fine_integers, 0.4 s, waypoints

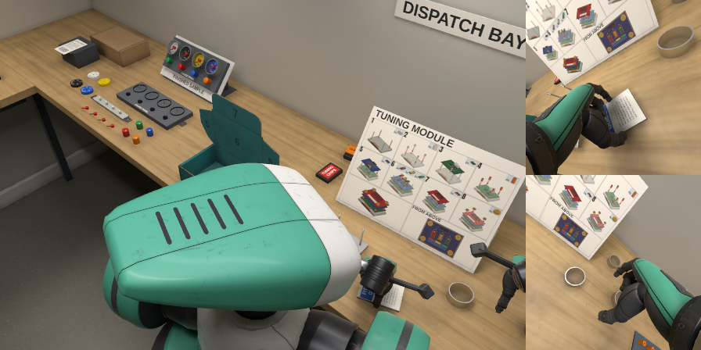R 451 -375 1019, -1 0 -100, 99 -11 -1, 53, tips 15 0 124, 15 93 125, 6 43 74, -10 41 66, -22 39 59. L 408 -129 892, -1 0 -100, -99 -10 1, 45, tips 15 -8 123, 15 -91 121, 7 -44 68, -10 -40 61, -21 -39 55. Base. Camera -295 -196 1886, 64 36 -68, 49 -87 0
45066,-37471,101938,-23379,-20914,55,5339,1484,-17,12406,1480,9328,12544,612,4316,7377,-987,4076,6556,-2163,3888,5920,40802,-12909,89228,23220,-21006,-80,4465,1545,-767,12293,1478,-9103,12088,654,-4361,6807,-981,-3998,6052,-2073,-3940,5464,0,0,0

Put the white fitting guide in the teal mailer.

45156,-37436,101916,-23380,-20914,69,5357,1484,-45,12404,1484,9346,12542,638,4319,7372,-989,4080,6516,-2099,3883,5834,40946,-12829,90198,23413,-20828,-16,3083,1505,-1705,12075,1584,-7532,12000,654,-4367,6377,-975,-4091,5726,-2105,-4047,5172,5,-1,1
